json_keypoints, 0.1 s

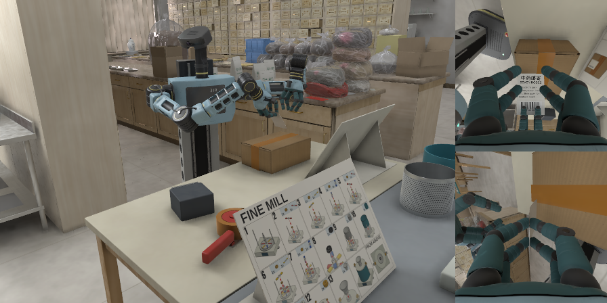R 354 250 1021, -27 65 -70, 27 -65 -71, 0, tips 19 -7 129, 19 3 128, -19 2 129, -19 -7 130. L 308 361 1025, 10 -24 -97, 92 38 0, 29, tips 19 23 131, 19 -23 131, -19 -23 131, -19 23 131. Base. Camera 1829 -423 1396, -90 28 -33, 30 95 -3
{"right": {"points": [387.1, 171.3, 1105.2, 351.4, 256.3, 1027.7, 356.9, 243.3, 1013.5], "thumb": [18.5, -6.9, 129.3], "index": [18.6, 2.8, 128.3], "middle": [-18.6, 2.4, 129.0], "ring": [-18.6, -7.3, 129.7]}, "left": {"points": [295.9, 389.4, 1141.2, 330.7, 370.2, 1025.3, 285.0, 351.2, 1025.3], "thumb": [18.8, 23.0, 130.9], "index": [18.6, -22.6, 130.8], "middle": [-18.6, -23.2, 131.2], "ring": [-18.6, 22.8, 130.7]}, "base": [0.0, 0.0, 0.000]}

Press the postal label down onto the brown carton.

{"right": {"points": [387.2, 171.1, 1105.2, 351.5, 256.1, 1027.7, 356.9, 243.1, 1013.5], "thumb": [18.5, 19.3, 111.7], "index": [18.6, -25.3, 108.3], "middle": [-18.6, -27.7, 107.0], "ring": [-18.6, 31.6, 93.8]}, "left": {"points": [296.0, 389.0, 1141.3, 330.9, 369.8, 1025.4, 285.1, 350.8, 1025.4], "thumb": [18.8, 22.6, 131.3], "index": [18.6, -22.6, 131.0], "middle": [-18.6, -23.2, 130.8], "ring": [-18.6, 23.1, 130.8]}, "base": [0.2, -0.1, 0.000]}
